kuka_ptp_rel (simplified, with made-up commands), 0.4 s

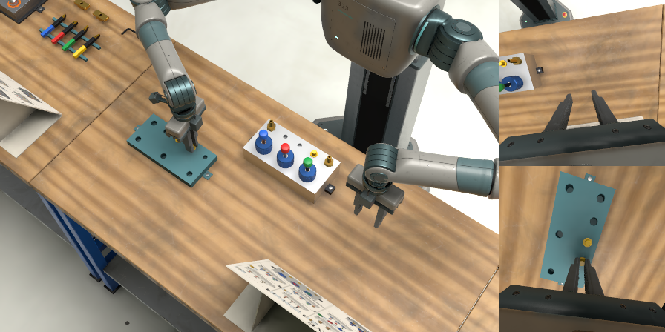R joints 76 49 -82 111 -99 90 143, 561 -263 40, 0 0 -100, -99 -14 0, 12. L joints 107 57 -102 123 -82 86 -115, 501 290 163, 0 0 -100, 0 100 0, 48. Torso joints 734. Base. Camera 1227 569 1701, -37 -34 -86, -62 78 -4

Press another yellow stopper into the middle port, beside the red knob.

R: PTP_REL {A1 1.87, A2 -0.07, A3 0.98, A4 1.30, A5 2.01, A6 2.03, A7 0.99}
R: GRIP(0.3)
L: PTP_REL {A1 -0.10, A2 0.05, A3 -0.05, A4 0.10, A5 -0.14, A6 -0.09, A7 0.05}
SET_torso({t1 1.2})
